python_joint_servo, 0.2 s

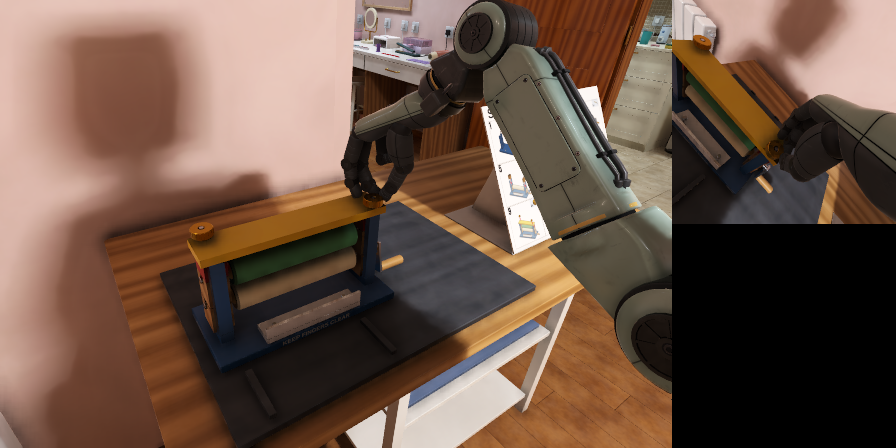R joints 4 18 114 11 -95 -15, 657 16 193, 1 0 -100, 96 27 1, 9, tips 12 50 145, 30 90 150, 12 64 149, -14 52 68. Torso joints 688. Base. Camera 218 388 474, 71 -48 -51, -55 -84 2
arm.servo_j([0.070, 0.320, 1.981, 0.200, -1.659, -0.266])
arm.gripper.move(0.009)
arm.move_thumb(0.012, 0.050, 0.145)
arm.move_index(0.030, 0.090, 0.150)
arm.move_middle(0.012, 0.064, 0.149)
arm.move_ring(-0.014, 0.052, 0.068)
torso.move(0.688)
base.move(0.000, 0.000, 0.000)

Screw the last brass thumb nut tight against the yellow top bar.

arm.servo_j([0.018, 0.309, 2.000, 0.109, -1.659, -0.143])
arm.gripper.move(0.000)
arm.move_thumb(0.023, 0.078, 0.134)
arm.move_index(0.030, 0.086, 0.150)
arm.move_middle(0.006, 0.045, 0.141)
arm.move_ring(-0.014, 0.051, 0.067)
base.move(0.000, 0.000, 0.001)
